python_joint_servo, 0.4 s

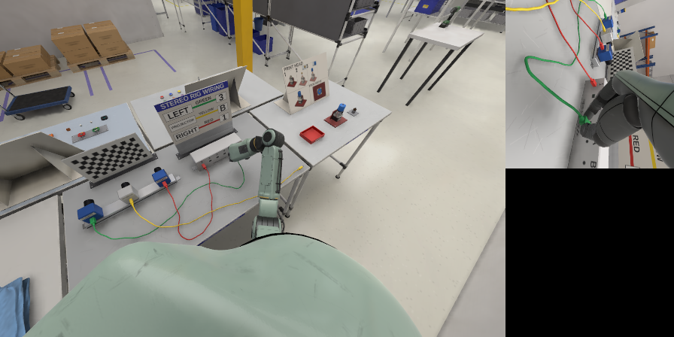R joints -28 24 97 51 -101 -106, 506 412 88, 33 48 -81, -79 62 4, 0, tips 18 43 148, 22 71 150, 9 54 76, -14 52 67. Torso joints 657. Base. Head 34 54. Camera 91 40 748, 49 32 -81, 55 -83 0
arm.servo_j([-0.482, 0.427, 1.686, 0.887, -1.755, -1.856])
arm.gripper.move(0.000)
arm.move_thumb(0.018, 0.043, 0.148)
arm.move_index(0.022, 0.071, 0.150)
arm.move_middle(0.009, 0.054, 0.076)
arm.move_ring(-0.014, 0.052, 0.067)
torso.move(0.657)
base.move(0.000, 0.000, 0.000)
head.move(0.585, 0.942)

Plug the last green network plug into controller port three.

arm.servo_j([-0.553, 0.472, 1.573, 0.939, -1.841, -2.005])
arm.move_thumb(0.022, 0.065, 0.140)
arm.move_index(0.025, 0.049, 0.141)
arm.move_middle(0.008, 0.054, 0.076)
arm.move_ring(-0.013, 0.051, 0.067)
